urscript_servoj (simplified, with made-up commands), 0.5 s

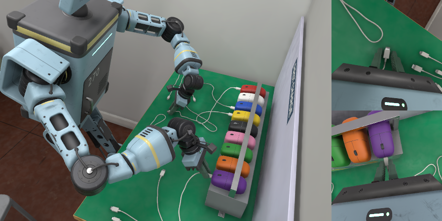R joints 74 40 -68 98 39 -79 63, 583 -229 127, 51 -7 -86, -14 -99 0, 11. L joints 86 37 -102 92 98 -79 -117, 364 179 15, -45 -7 -89, -17 99 0, 26. Torso joints 486. Base. Camera 555 -798 917, -16 72 -67, 97 24 3
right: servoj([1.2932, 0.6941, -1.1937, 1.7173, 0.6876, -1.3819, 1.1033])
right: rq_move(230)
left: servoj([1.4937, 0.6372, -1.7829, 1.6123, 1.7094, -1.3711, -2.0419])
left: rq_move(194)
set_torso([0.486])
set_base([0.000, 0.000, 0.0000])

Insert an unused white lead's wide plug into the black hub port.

right: servoj([1.2965, 0.6956, -1.1935, 1.7344, 0.6867, -1.4043, 1.1156])
right: rq_move(255)
left: servoj([1.4917, 0.6340, -1.7879, 1.6122, 1.6978, -1.3660, -2.0340])
left: rq_move(254)
